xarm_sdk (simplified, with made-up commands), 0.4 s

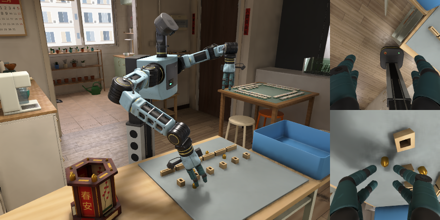R 415 -523 49, 31 22 -93, -58 81 0, 32, tips 19 -24 131, 19 24 131, -19 24 131, -19 -24 131. L 430 129 291, 0 0 -100, 0 -100 0, 112, tips 19 66 131, 19 -66 131, -19 -66 131, -19 66 131. Base. Camera 606 -1351 620, -35 88 -32, 93 37 -1
right.set_servo_cartesian([415.0, -522.9, 49.4, -179.7, 22.1, -144.1])
right.set_gripper_position(241)
right.move_thumb(18.7, -23.9, 130.7)
right.move_index(18.6, 24.0, 131.1)
right.move_middle(-18.6, 24.2, 130.9)
right.move_ring(-18.6, -24.0, 131.1)
left.set_servo_cartesian([429.5, 129.3, 291.0, -179.9, 0.1, 0.1])
left.set_gripper_position(850)
left.move_thumb(18.6, 66.1, 131.0)
left.move_index(18.6, -66.1, 131.0)
left.move_middle(-18.6, -66.1, 131.0)
left.move_ring(-18.6, 66.1, 131.0)
base.move(0.0, 0.0, 0.0)

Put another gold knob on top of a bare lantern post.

right.set_servo_cartesian([415.3, -523.6, 32.9, -179.7, 22.1, -144.2])
right.move_thumb(18.7, -23.6, 130.7)
right.move_index(18.6, 24.0, 131.0)
right.move_middle(-18.6, 23.5, 130.8)
right.move_ring(-18.6, -23.5, 130.6)
left.set_servo_cartesian([429.9, 129.5, 290.9, -180.0, 0.1, 0.1])
